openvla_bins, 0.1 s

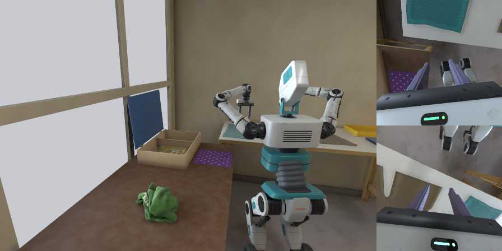R 801 -48 1683, 0 96 27, -100 0 -2, 60. L 456 -48 1677, 0 96 26, 100 0 1, 60. Base. Camera 631, 0 -96 -27

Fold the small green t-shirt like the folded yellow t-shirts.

128 128 128 128 128 128 120 128 128 128 128 128 128 120 123 128 119
